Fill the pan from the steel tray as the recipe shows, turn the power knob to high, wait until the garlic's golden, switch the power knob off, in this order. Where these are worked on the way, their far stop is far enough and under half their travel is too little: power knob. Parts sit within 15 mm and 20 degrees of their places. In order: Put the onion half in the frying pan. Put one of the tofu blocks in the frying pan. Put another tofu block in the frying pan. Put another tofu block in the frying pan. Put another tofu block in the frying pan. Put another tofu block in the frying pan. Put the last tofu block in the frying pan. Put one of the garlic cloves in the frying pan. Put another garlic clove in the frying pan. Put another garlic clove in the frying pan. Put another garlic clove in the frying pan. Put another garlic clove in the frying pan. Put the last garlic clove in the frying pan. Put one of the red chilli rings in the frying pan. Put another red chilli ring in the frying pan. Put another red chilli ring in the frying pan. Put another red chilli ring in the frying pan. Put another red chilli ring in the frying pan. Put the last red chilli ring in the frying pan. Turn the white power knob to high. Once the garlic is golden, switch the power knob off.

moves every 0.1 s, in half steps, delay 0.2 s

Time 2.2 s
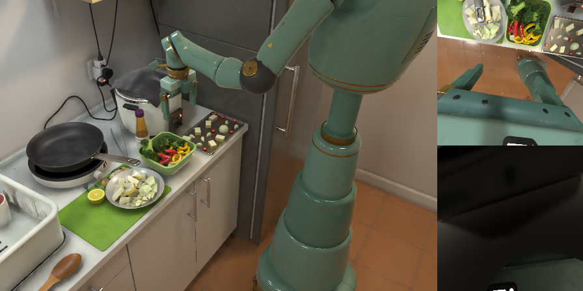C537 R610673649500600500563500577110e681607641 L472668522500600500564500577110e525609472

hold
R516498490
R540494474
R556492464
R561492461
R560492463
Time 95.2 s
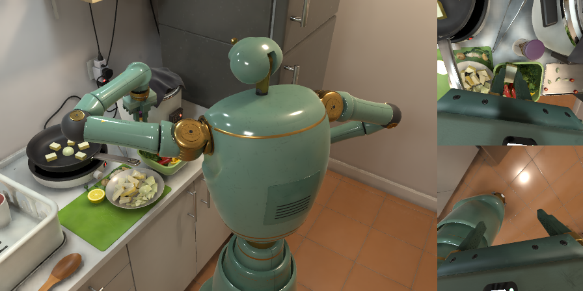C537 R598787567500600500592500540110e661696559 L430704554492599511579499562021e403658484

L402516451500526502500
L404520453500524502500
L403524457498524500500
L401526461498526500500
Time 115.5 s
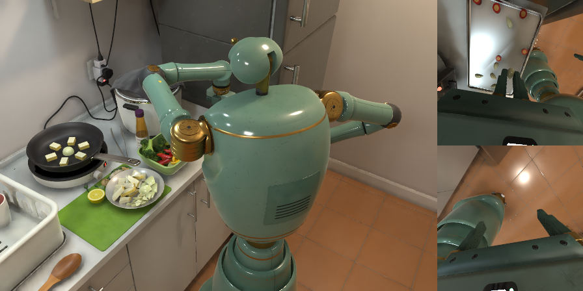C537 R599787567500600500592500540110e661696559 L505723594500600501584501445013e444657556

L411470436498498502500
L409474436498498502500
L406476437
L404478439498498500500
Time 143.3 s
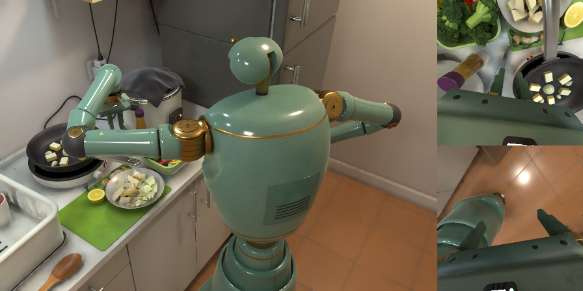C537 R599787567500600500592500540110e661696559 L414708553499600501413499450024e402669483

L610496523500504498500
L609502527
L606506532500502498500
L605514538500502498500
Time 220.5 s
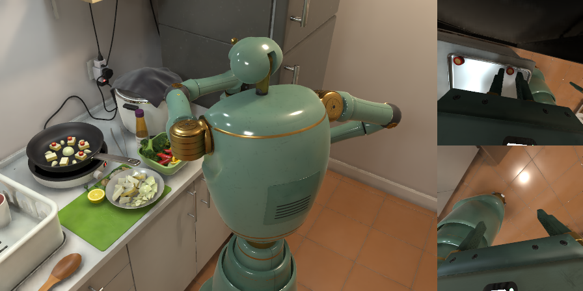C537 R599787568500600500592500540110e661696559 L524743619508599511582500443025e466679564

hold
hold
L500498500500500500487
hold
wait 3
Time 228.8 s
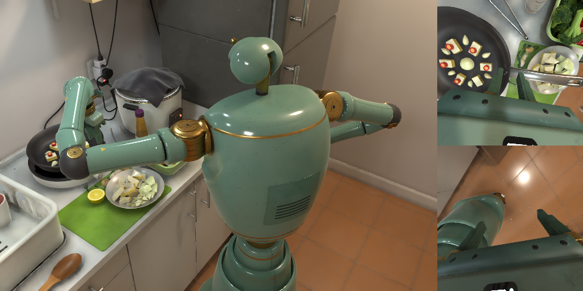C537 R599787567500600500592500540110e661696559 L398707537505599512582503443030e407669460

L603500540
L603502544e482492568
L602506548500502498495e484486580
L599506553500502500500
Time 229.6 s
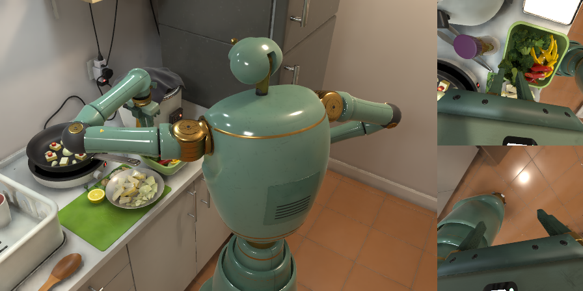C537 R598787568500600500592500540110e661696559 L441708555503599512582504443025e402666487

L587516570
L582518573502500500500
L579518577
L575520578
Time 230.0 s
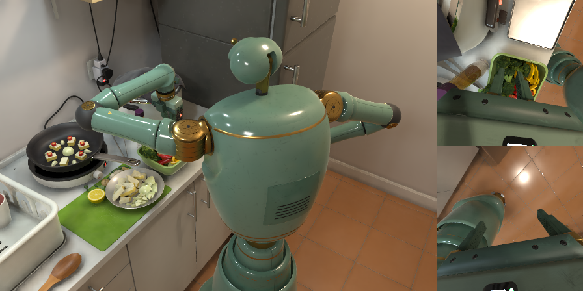C537 R599787567500600500592500540110e661696559 L460711568503599511582504443025e406664513

L573524582502500500500
L568526585
L566526587
L562528588
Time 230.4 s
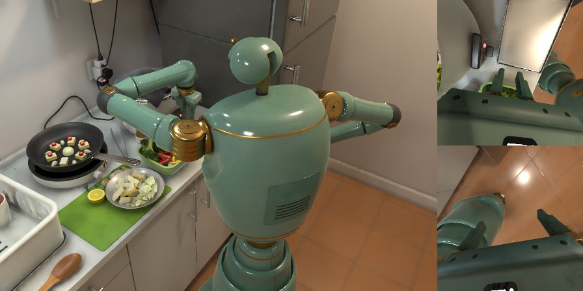C537 R599787568500600500592500540110e661696559 L476715585502599512582505444025e417665535

L557532590502500500500
L553534591
L549536592
L541536591
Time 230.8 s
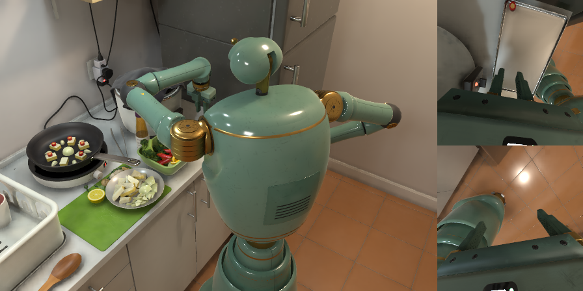C537 R599787567500600500592500540110e661696559 L490721603501599511582505444025e433669551

L535538588504500503500
L527538577
L519534562
L512528542
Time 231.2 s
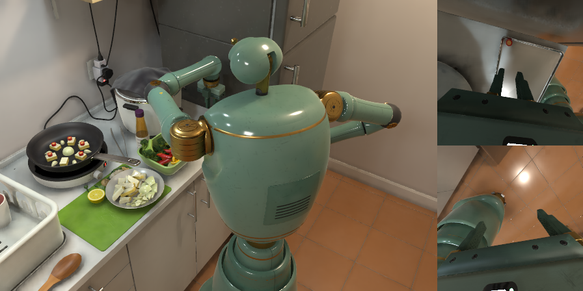C537 R599787568500600500592500540110e661696559 L499729623501599511582506444025e452675561

L506522527
L502514514
hold
hold
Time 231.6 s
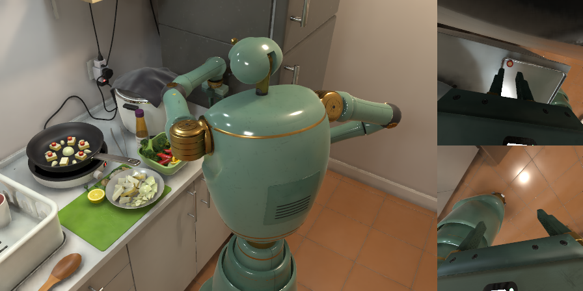C537 R599787568500600500592500540110e661696559 L502735633500599512582507444025e464679564

hold
hold
L500516502499500508500
L501532506498500512500
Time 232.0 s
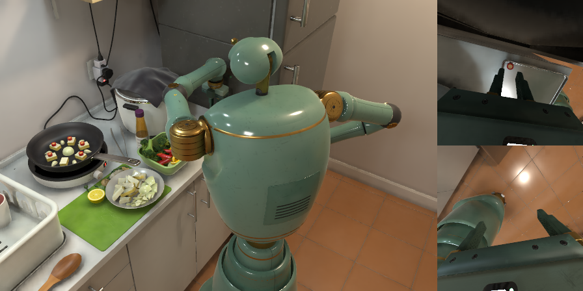C537 R599787567500600500592500540110e661696559 L502736633500599513582507444025e464679564

L503536507499500510500
L499530504499500504500
L498516500
hold
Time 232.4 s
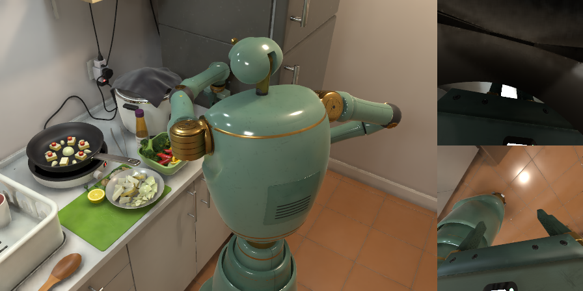C537 R599787568500600500592500540110e661696559 L502742635494599512582512444025e470681565

hold
L500498500
hold
L500500500
L500502500
L500504500
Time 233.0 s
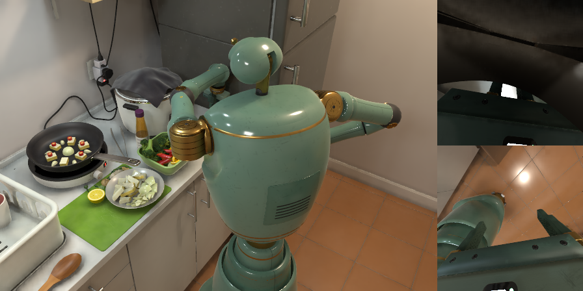C537 R599787568500600500592500540110e661696559 L502743635494599512582512444025e471683565

hold
L500502500
L500502498
L500502498
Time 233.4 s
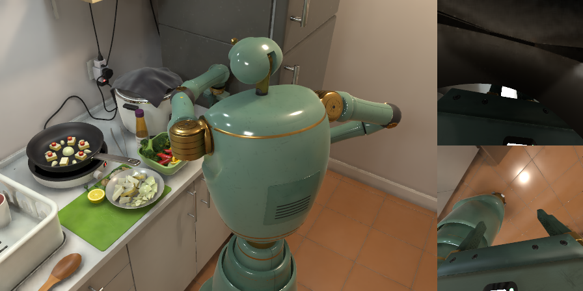C537 R599787568500600500592500540110e661696559 L502744635494599512582512444025e471683565

hold
L500500500
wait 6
L502498498
L505498495
L505500493
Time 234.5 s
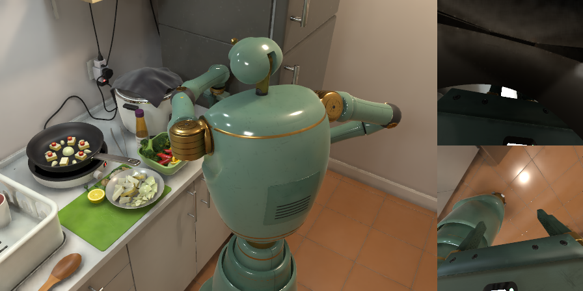C537 R599787567500600500592500540110e661696559 L502744635494599512582512444025e471683565

L505500493
L507498495
L509498495
L507500497498500498500
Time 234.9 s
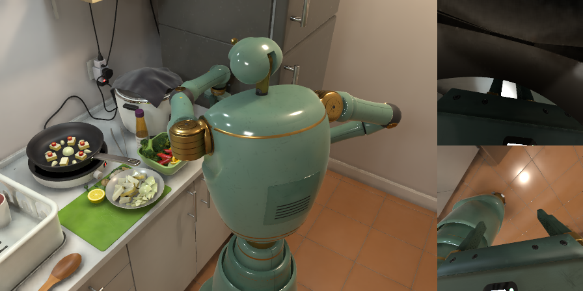C537 R599787568500600500592500540110e661696559 L503744634494599512582512444025e470683565

L502502498495500493500
L498502500492500489500
L498502500492502487500
L498502500494502489500
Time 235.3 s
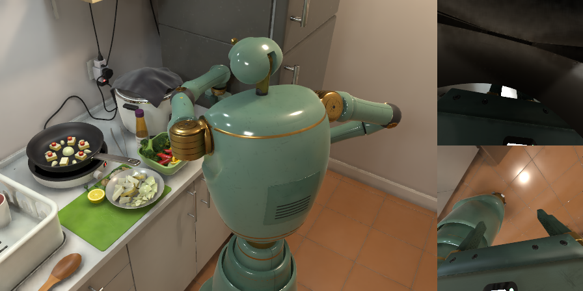C537 R599787568500600500592500540110e661696559 L504744633497600509582508443025e471683565

hold
hold
L500498498500500500487
hold
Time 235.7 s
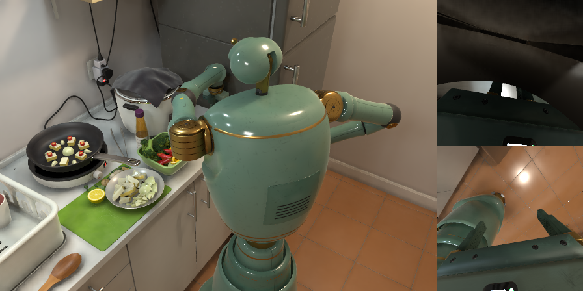C537 R599787568500600500592500540110e661696559 L504745633504600505582500442025e472684565

hold
hold
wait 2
L500478500
L499456496
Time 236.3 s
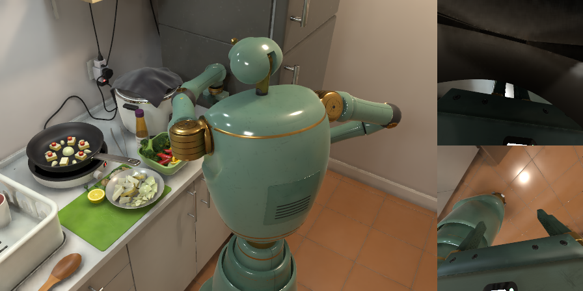C537 R599787568500600500592500540110e661696559 L504745633504600505582500442015e472684565

L493438481
L483432463
L472428445
L462428432
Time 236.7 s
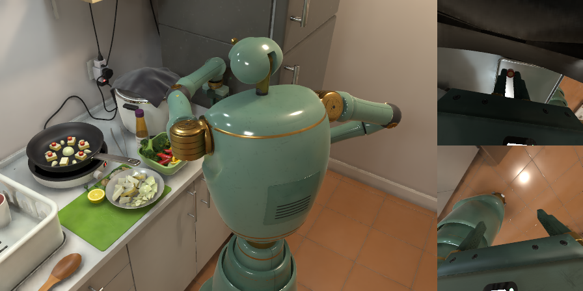C537 R599787568500600500592500540110e661696559 L503735631503600506582501442015e467681564

L453430424
L449434422
L445440423
L441444424
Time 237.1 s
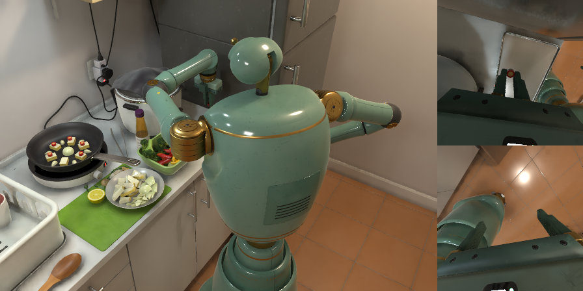C537 R599787568500600500592500540110e661696559 L494720617503600507582501443015e448673559

L435448423
L433450423
L428454424
L426458426
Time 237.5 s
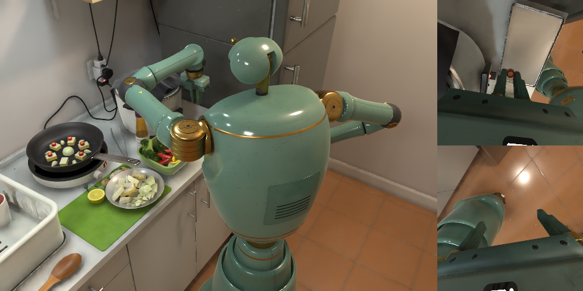C537 R599787568500600500592500540110e661696559 L481709601504600506582501443015e430665548

L422464428
L418466429
L417470431
L415474433
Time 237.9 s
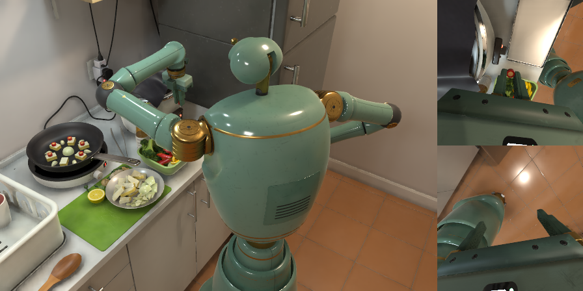C537 R599787568500600500592500540110e661696559 L464700586504600506582500442015e416659532

L411478432
L409482434
L408488438
L408492440
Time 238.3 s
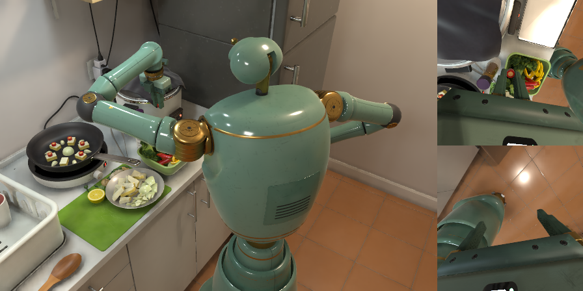C537 R599787568500600500592500540110e661696559 L446695571504600506582500442015e406658512

L404496441
L404500441
L401506443
L401510447
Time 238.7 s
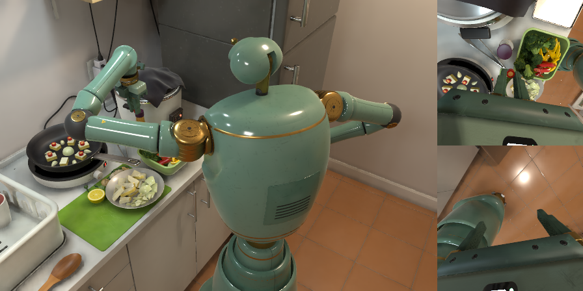C537 R599787567500600500592500540110e661696559 L426693559504600506582500442015e402661493

L403516449
L401520449
L400524451
L402530455
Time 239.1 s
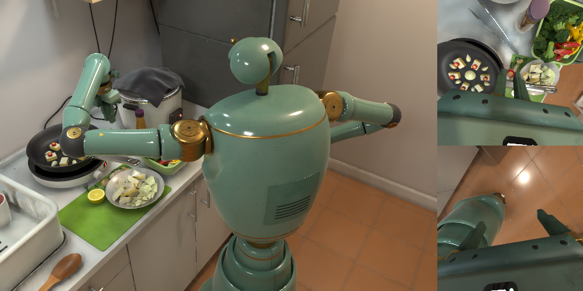C537 R599787567500600500592500540110e661696559 L405696548504600505582500442015e402665478

L403536457
L405540459
L409546462
L416550467
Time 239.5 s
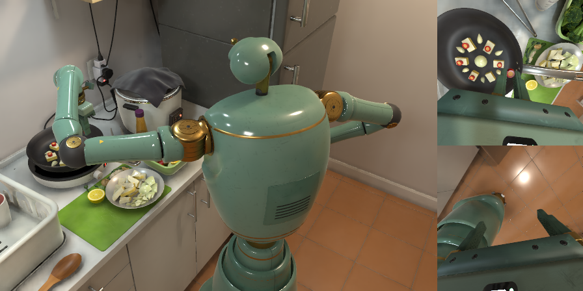C537 R599787567500600500592500540110e661696559 L384703539504600505582499442015e403668471

L429550473
L444546479
L464538486
L479528493
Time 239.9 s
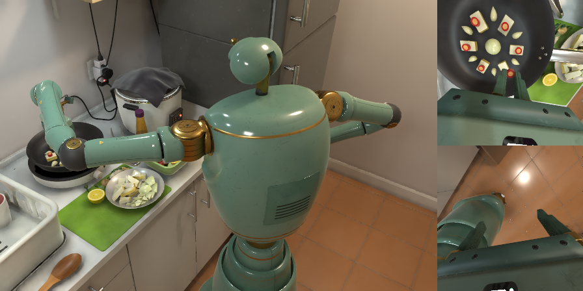C537 R598787567500600500592500540110e661696559 L367713533504600505582499442015e404669470

L490516497
hold
hold
hold
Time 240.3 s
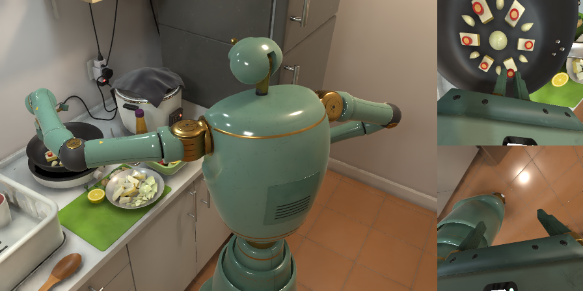C537 R598787567500600500592500540110e661696559 L363718532503600505582500443015e404670470

hold
L500512500
L498524500
L498530500
L500528500
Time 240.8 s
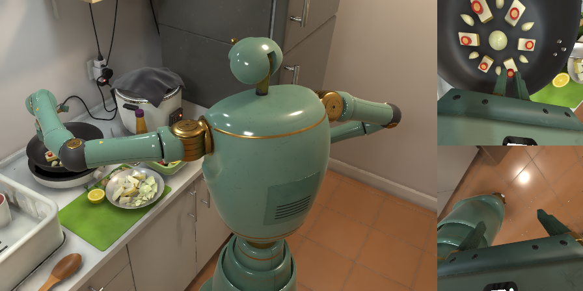C537 R599787567500600500592500540110e661696559 L363720532503600505582500442015e404671470

L502522500
L502512500
hold
L500500498500500500510
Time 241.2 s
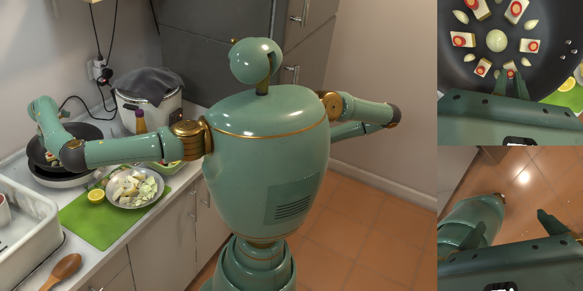C537 R598787567500600500592500540110e661696559 L363726532503600505582500442015e404671470

L500500500500500500506
L500500500
hold
hold
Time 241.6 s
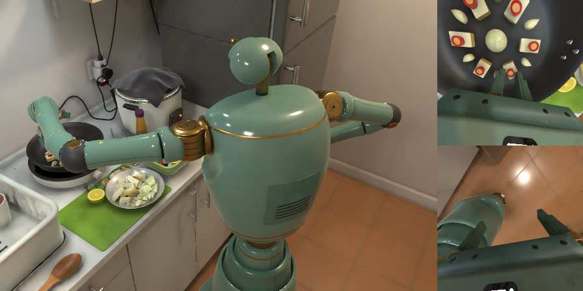C537 R599787567500600500592500540110e661696559 L363726532503600505582500442021e404672470

hold
L500476498
L499454496
L501446492501510504500
L506450489502520510488
L508460475504528513500
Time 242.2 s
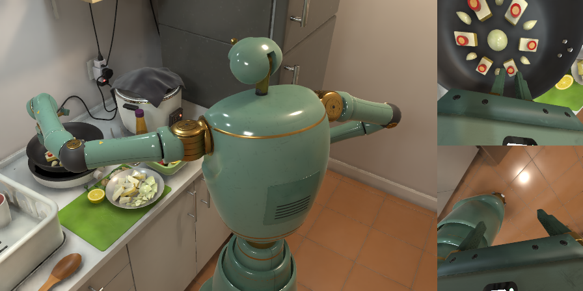C537 R598787567500600500592500540110e661696559 L363721531503600505582500442021e404671470

L508472463506532515500
L505482454508532515500
L505490452508532513500
L504496450508534513500e530504436
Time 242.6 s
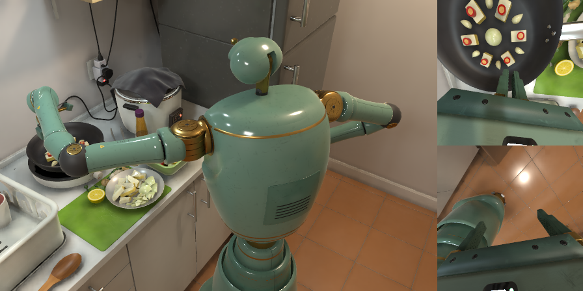C537 R598787568500600500592500540110e661696559 L364713526495600508569510428009e406669462

L504500450508534513500e534510438
L507506453510534512500e538512439
L509510453513534510500e539514443
L513516455513534510500
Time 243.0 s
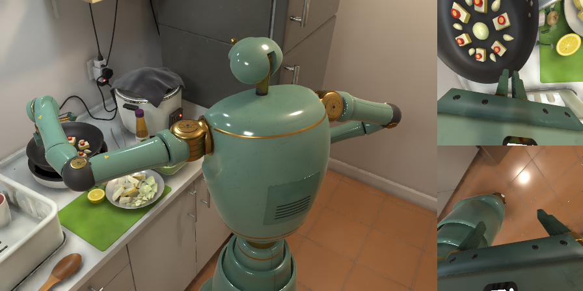C537 R598787567500600500592500540110e661696559 L365712516488598517548521415009e412670448

L516520460513534510500
L523526469513534510500
L528530476513534508500
L534532487515534506500
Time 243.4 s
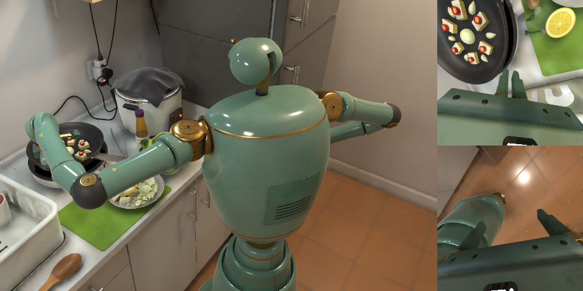C537 R598787567500600500592500540110e661696560 L367715507486595529523532408009e421674436

L537534497515534506500e534540475
L539534508515534506500e529540480
L540530516516534504500e524538489
L541528522516534502500
